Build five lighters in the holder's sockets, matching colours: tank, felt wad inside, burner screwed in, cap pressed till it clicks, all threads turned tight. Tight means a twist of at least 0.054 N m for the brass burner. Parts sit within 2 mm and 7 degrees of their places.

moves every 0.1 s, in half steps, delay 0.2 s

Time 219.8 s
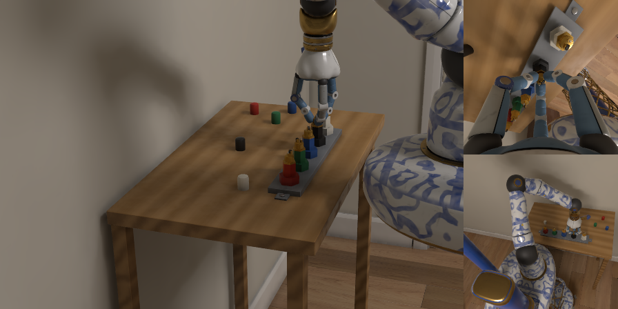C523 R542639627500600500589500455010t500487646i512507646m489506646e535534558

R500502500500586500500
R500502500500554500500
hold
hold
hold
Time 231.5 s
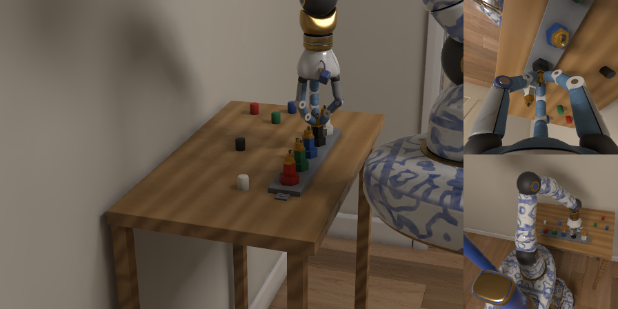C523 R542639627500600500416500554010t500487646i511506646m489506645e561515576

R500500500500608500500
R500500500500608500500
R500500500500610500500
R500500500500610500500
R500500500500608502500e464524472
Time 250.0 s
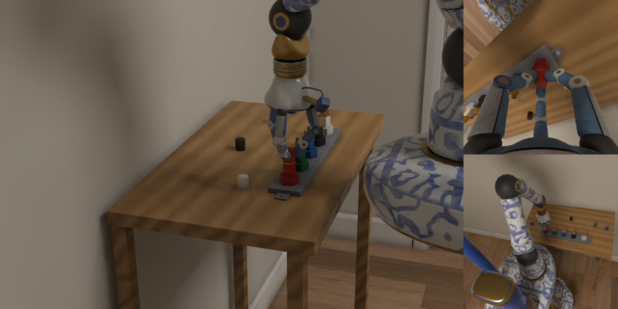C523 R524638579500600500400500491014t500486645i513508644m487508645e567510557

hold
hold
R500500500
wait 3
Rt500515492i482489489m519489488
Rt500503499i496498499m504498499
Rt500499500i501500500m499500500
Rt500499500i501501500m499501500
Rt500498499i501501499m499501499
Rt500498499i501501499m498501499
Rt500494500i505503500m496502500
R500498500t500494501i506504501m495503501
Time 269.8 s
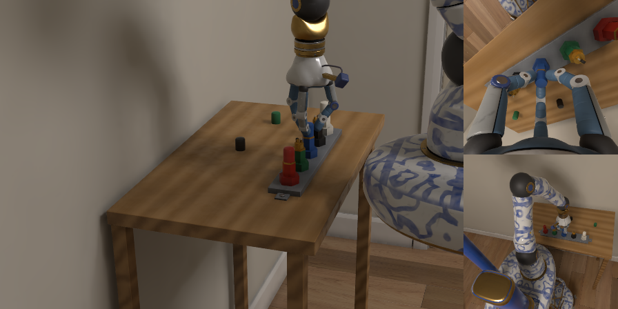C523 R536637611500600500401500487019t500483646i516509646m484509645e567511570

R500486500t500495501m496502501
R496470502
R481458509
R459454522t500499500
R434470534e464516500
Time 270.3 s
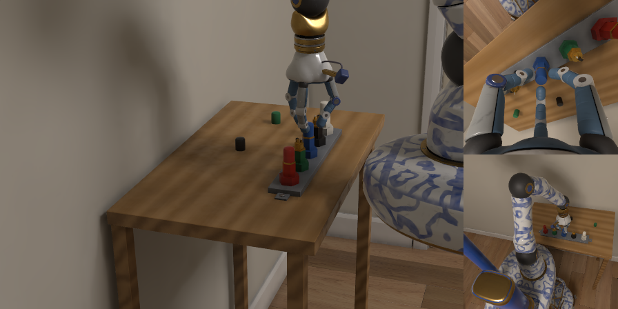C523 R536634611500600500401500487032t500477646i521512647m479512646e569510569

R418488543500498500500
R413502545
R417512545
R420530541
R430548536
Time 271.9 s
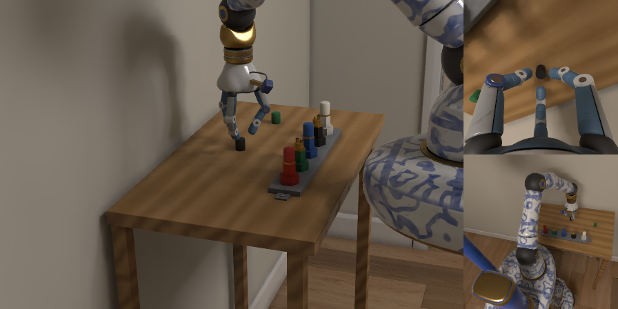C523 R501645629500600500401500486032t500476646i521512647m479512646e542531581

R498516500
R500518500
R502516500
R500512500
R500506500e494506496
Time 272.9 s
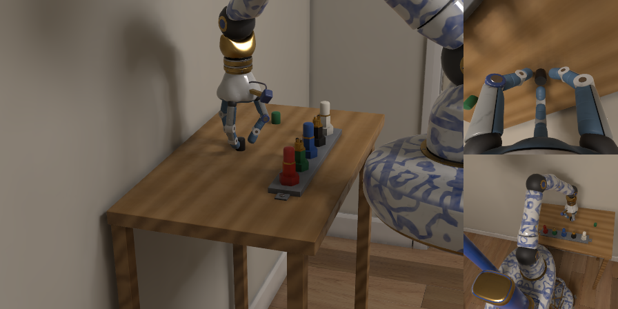C523 R501650630500600500401500486032t500476646i521512647m479512646e539534581

R500500500500502500500t500508500i493496500m506496500
Rt500511500i490494500m510494500
Rt500503499i495497498m504498499
R500500500500498500500t500511495i485491492m515492493
R502498500t500519489i475486482m524486483
R502482500t500525485i470483477m530483477
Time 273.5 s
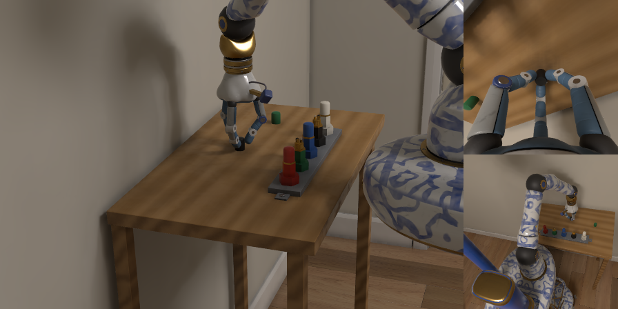C523 R501650629500600500401500487019t500483647i515509647m485509647e539534581

R504462500
R518434499i472483478m529484478
R536416498t500523486
R564426494
R588446495
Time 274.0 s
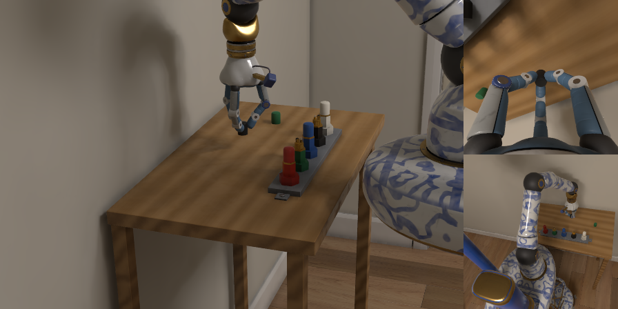C523 R504639629500600500401500486014t500485645i513508645m486508645e543529579

R602470494
R608488493
R602498494
R588500495e542478491
R564500496
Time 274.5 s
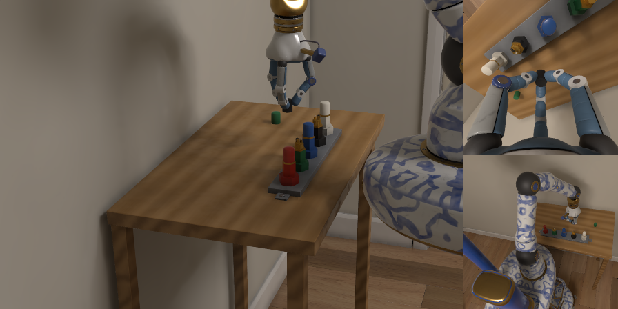C523 R529629627499600500401499486014t500485645i513508645m486508645e562515575

R538500498
R518500501
R506500500
hold
hold
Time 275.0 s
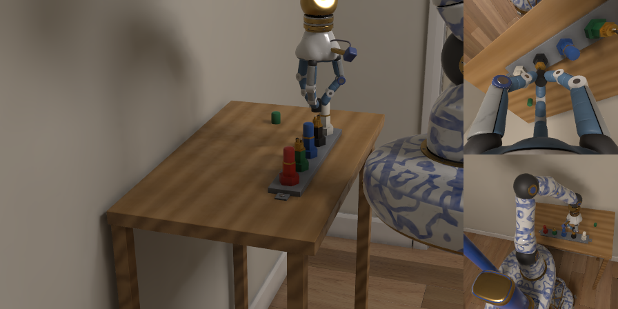C523 R542629627500600500401500486014t500485645i513508645m486508645e570511574

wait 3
R500504502
R500510502
R500514500
R500516500
R500518500
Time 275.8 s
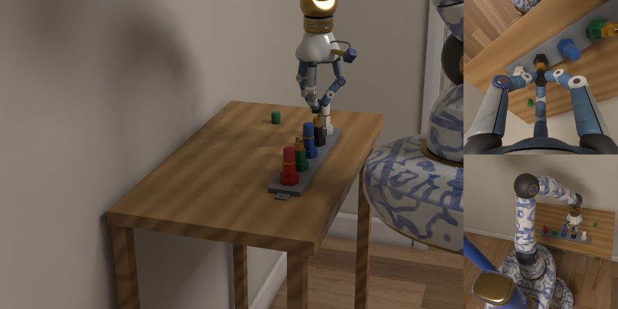C523 R542630627500600500401500486014t500485645i513508645m486508645e569512575

R500518500
R500518500
R500516500
R500516500
R502518500
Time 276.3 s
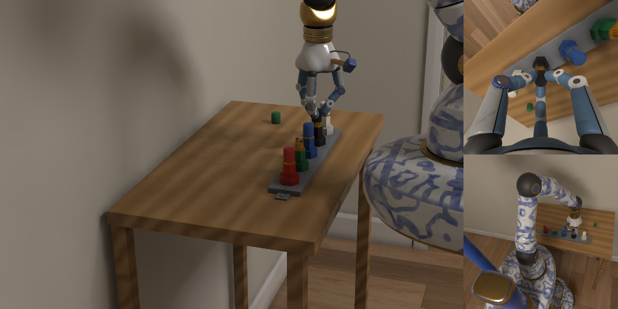C523 R542635627500600500401500486014t500485645i513508645m486508645e566513577

R500520500
R500522500t500522487i473482479
R500522500i471483478
R500518500
R500508500
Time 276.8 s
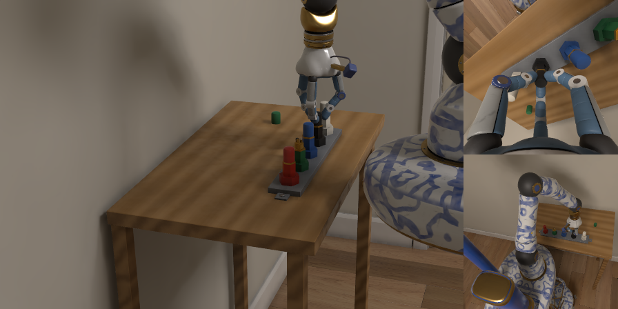C523 R542637627500600500401500486014t500485645i513507645m487507644e564514578

R500498500
hold
R500500500
hold
hold
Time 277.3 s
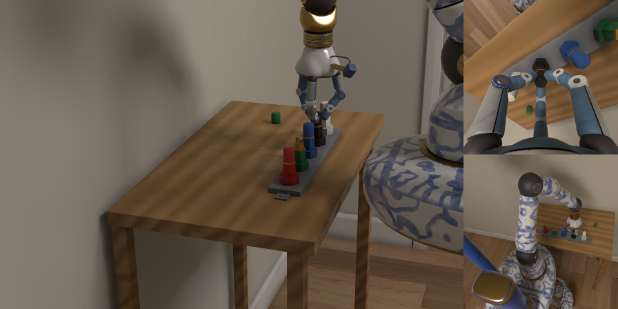C523 R542637627500600500401500486014t500485645i513507645m487507644e565514578

Rt500512494i484491491m515491491
R500500500500502500500t500500499i499500500m501500500
Rt500499500i501500500m499500500
Rt500499500i501501500m499501500
Rt500499500i501501500m499501500
Rt500498500i502501500m498501500
Rt500494500i505503500m495503500
R500498500t500494501m494503501
R500484500i504503501m496503501
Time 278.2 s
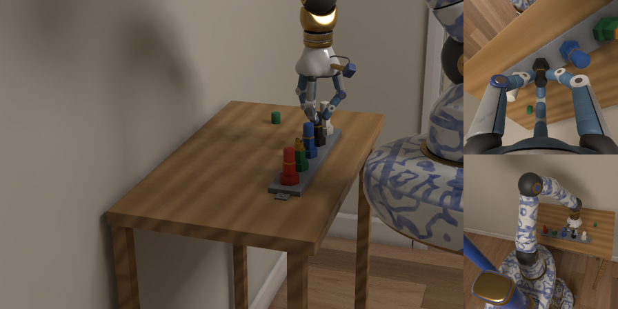C523 R542637627500600500401500487021t500482646i516509646m484509645e565514578

R498468506
R488456529m499501501
R475456554t500499500
R465472576500498500500
R457490591
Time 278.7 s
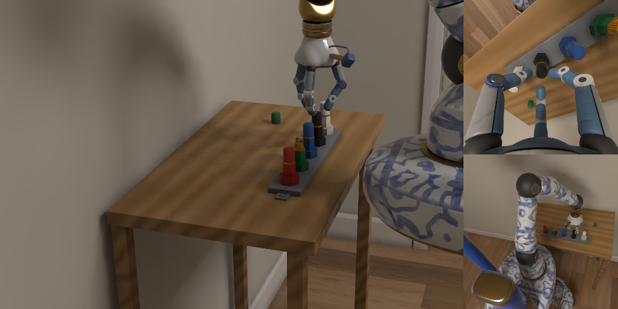C523 R541631629500600500401500487032t500476647i521512647m479512646e567513577

R454502597
R456510597e449556557
R458524593
R461542585
R472560562
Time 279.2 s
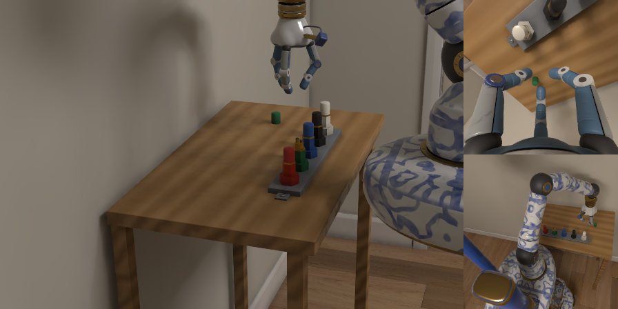C523 R529628654501600499401500486033t500475646i521512647m479513647e556524590

R480568539
R491556519
R496536506
R500516500
hold
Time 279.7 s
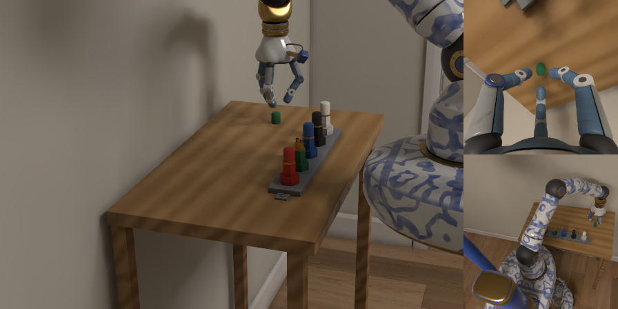C523 R522642669501600499401501486033t500475646i521512647m479513647e548539603

hold
hold
hold
R500506500
R500512500
R500518500
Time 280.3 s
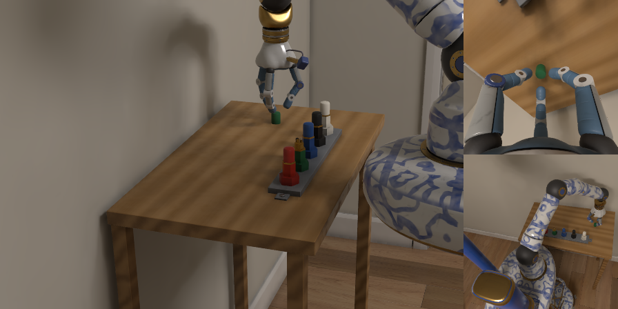C523 R522645669500600500401500486033t500475646i521512647m479513647e547540604

R500520500
R500516500
R500510500
R500506500
R500504500
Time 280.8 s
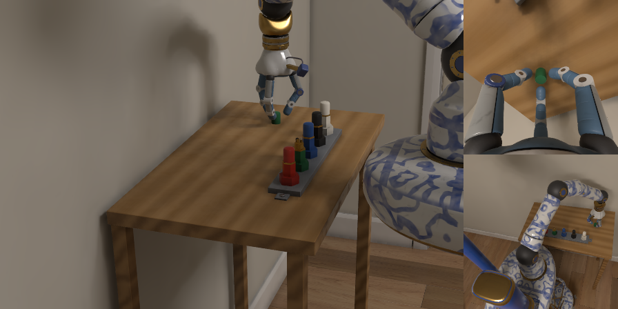C523 R522649669500600500401500486033t500475646i521512647m479513647e547542605

hold
hold
hold
Rt500505500i495497500m505497500
Rt500511500i490494500m510494500
Rt500509500i492496500m508495500
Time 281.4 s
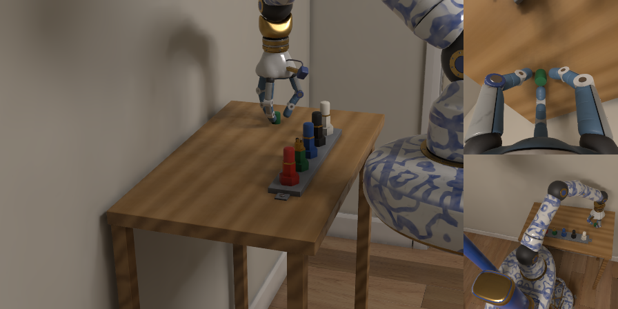C523 R522650669500600500401500486033t500475646i521512647m479513647e546543605

Rt500507497i491495495m509494495
Rt500514492i480489487m519488487
R500498500t500523486i471483478m529483478
R500484498t500524486i472484479m529484479
R502464494i472484478m529484478
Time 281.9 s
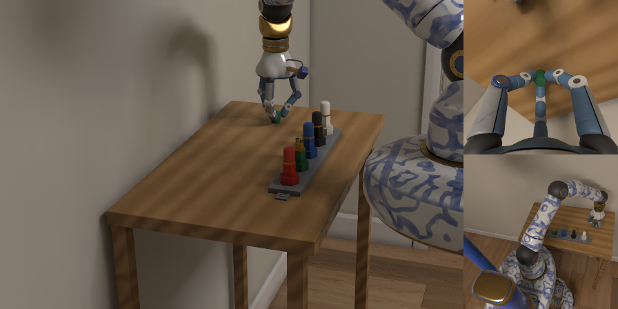C523 R522650669500600500401500486015t500484646i513507645m486507645e546543605

R503440480
R504424460e513446451
R506428436
R507444415
R510460405
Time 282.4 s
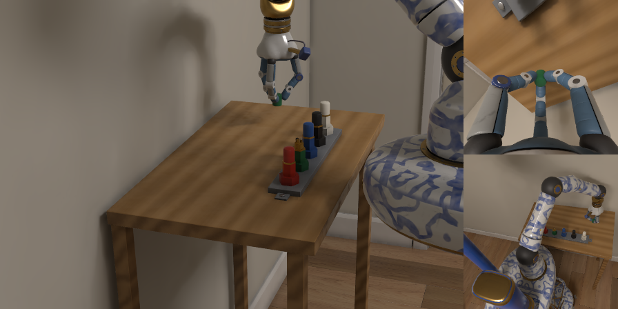C523 R523636662500600500401500486014t500485645i513507645m487507645e549534599

R510474399
R510486395
R510494393
R510498393
R511500391
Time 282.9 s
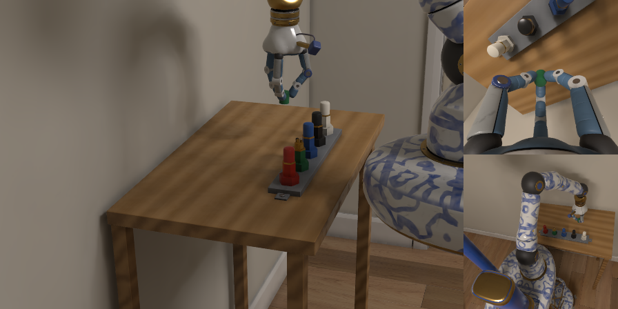C523 R526628635499600501401500486014t500485645i513507645m487507645e558518580

R512500393
R510502395
R508504405
R507504419
R507504443
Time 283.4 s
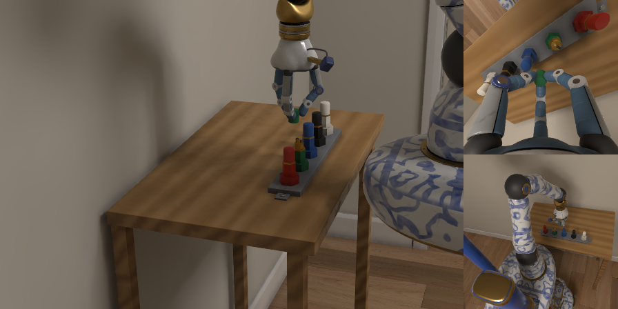C523 R529628606500600501401500486014t500485645i513507645m487507645e570510566

R504504466
R501504484
hold
Rt500524486i472483479
hold
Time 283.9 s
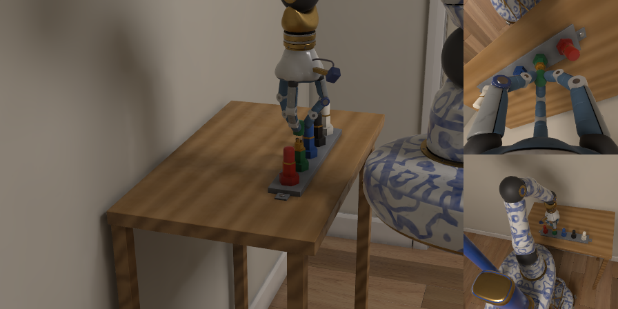C523 R530629595500600500401500486014t500485645i513507645m487507645e575508562

hold
hold
hold
R500504500
R500508502502500498500
R500512502
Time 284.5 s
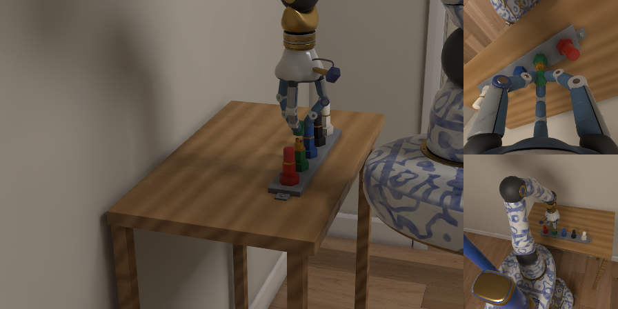C523 R530630595500600500401500486014t500485645i513507645m487508645e575508562

R500516500
R500518500
R500518500e482506495
R500518500
R502518500
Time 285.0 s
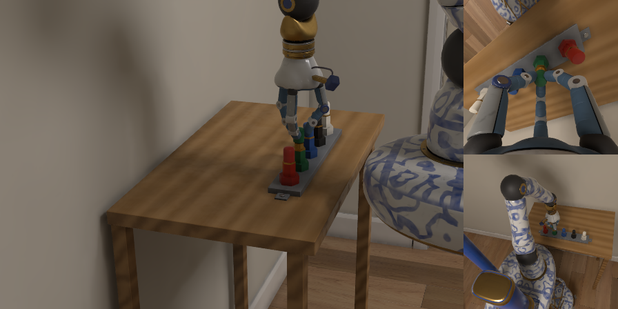C523 R530634595501600501401501486014t500485645i513507645m487508645e571509563

R502524498
R498518500
R500520500
R498522500
R500520500500500500500t500522487i470484478
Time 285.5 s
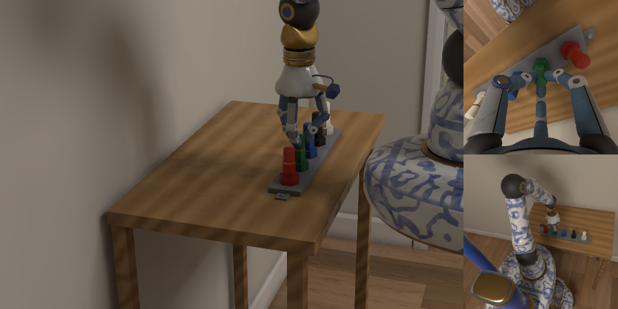C523 R530637595501600501401501486014t500485645i513507645m487508645e567511562

R500516500
R500506498
R500498498
R500498500
hold
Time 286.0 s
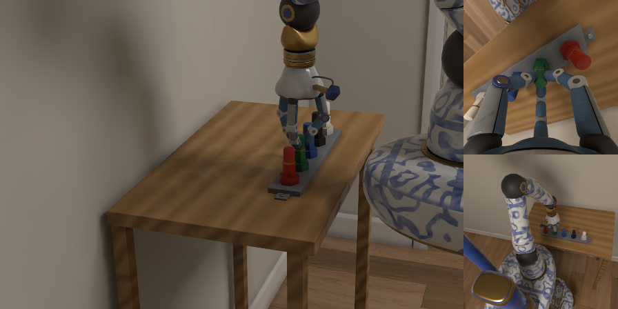C523 R530638595501600501401501486014t500485645i513507645m487508644e567511563

hold
Rt500512494i484491490m516491491
Rt500500499i499500500m501500500
Rt500499500i501500500m499500500
Rt500499500i501501500m499501500
Rt500499500i501501500m499501500
Rt500498500i502501500m498501500
Rt500490500i509506500m492505500
R498498500t500484500i514508500m486508500
R500482500t500483501i515509501m484509501
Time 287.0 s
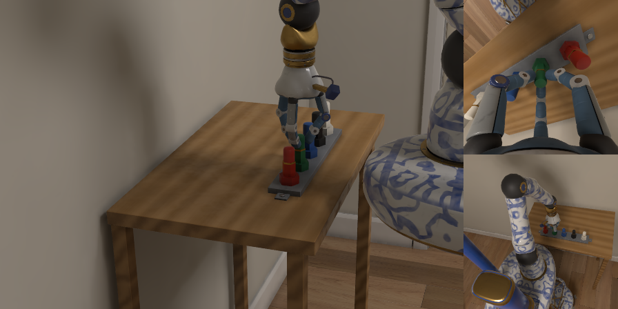C523 R530637595501600501401501486020t500482646i516508646m485509645e568511563

R500462500
R500432500
R500408500t500498500i503502500
R502396500
R502392500
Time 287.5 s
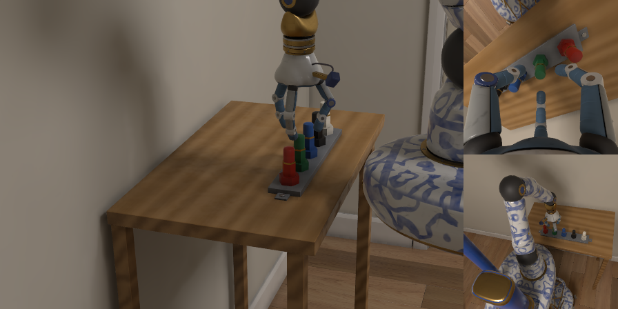C523 R530629595500600501401501486057t500463647i532518647m469519646e575508562

R502392498
R502392498
R502392498
R504398498
R508418498
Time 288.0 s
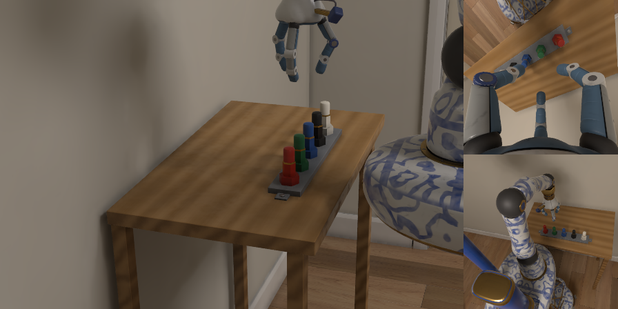C523 R530599595500600501401500486060t500462646i533519647m468519646e598504563

R512442493
R519474491498500500500
R527510488
R523550491
R512580495
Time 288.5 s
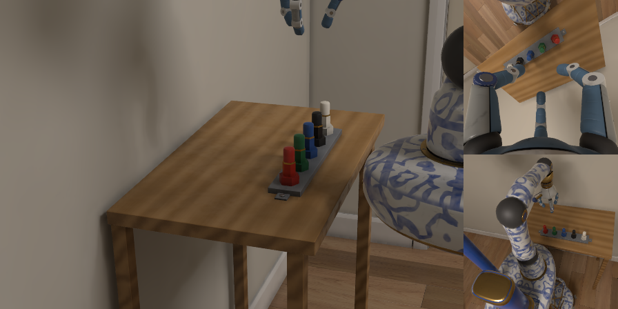C523 R533581594500600501401500486060t500462646i533519647m468519646e608505564

R504588500
R502580500
R502560500
R500536500
R500516500500500502500
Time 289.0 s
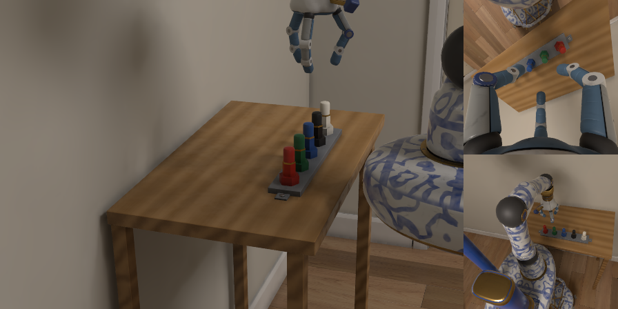C523 R537600592501600500401501486060t500462646i533519647m468519646e605505564

hold
hold
hold
hold
hold
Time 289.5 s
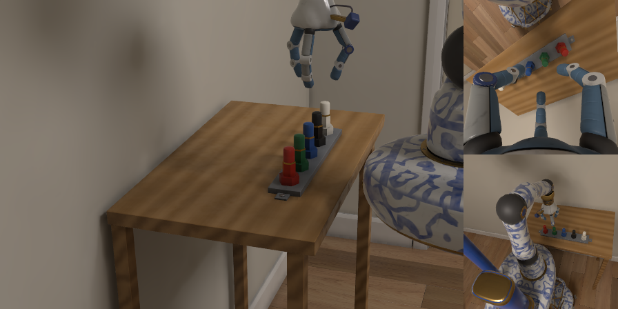C523 R537605592500600500401500486060t500462646i533519647m468519646e603504564

hold
hold
hold
hold
hold
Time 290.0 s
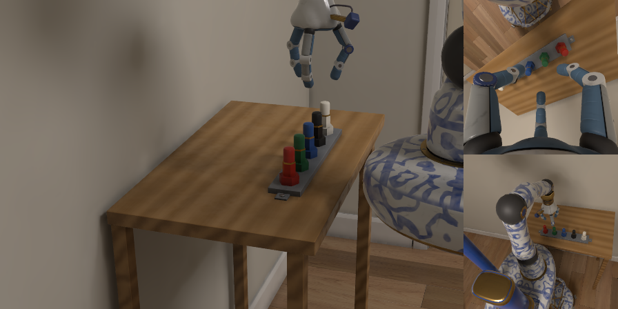C523 R537605592500600500401500486060t500462646i533519647m468519646e603504564

hold
hold
hold
hold
hold
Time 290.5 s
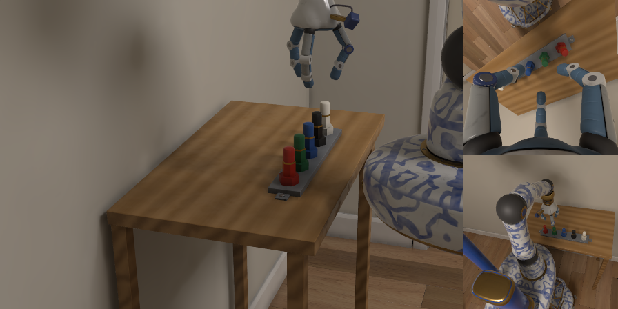C523 R537605592500600500401500486060t500462646i533519647m468519646e603504564

done
